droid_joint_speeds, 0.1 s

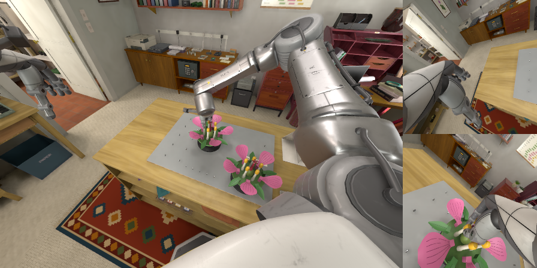R joints 96 59 -114 101 -120 62 -67, 633 -287 169, -1 2 -100, 80 -60 -2, 2, tips 16 37 133, 17 61 135, 7 49 67, -12 47 60. L joints 79 66 -45 129 73 -99 76, 587 193 483, 0 0 -100, -100 0 0, 104, tips 9 10 133, 25 -112 135, 6 -113 135, -11 -113 131. Torso joints 837. Base. Head -25 47. Camera 128 -33 695, 62 -29 -73, -42 -91 0

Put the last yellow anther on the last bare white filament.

[0.03, 0.02, 0.01, 0.03, 0.02, 0.02, -0.02, 1.00, -0.005, -0.076, 0.025, -0.011, 0.081, 0.030, 0.000, 0.000, 0.000, 0.000, 0.000, 0.000, 0.00, 0.01, 0.01, 0.01, 0.01, 0.00, 0.01, 0.00, 0.000, 0.000, 0.000, 0.000, 0.000, 0.000, 0.000, 0.000, 0.000, 0.000, 0.000, 0.000, 0.000, 0.000, 0.000, 0.00, 0.00, 0.00]
